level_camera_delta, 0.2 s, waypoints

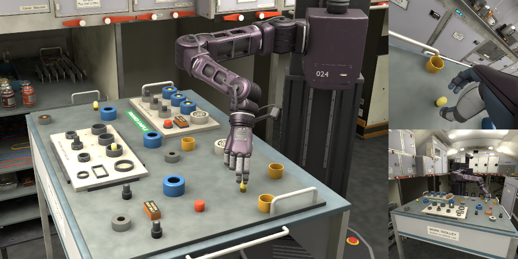R 122 578 1025, 0 100 0, -18 0 -98, 35, tips 12 16 105, 20 63 105, 5 63 105, -8 34 55, -18 33 50. Base. Camera 1438, 0 41 91, 100 0 0

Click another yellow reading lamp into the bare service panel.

R501510502500500500492t500507500i500495500m500495500r500500500l500500499 B500500500
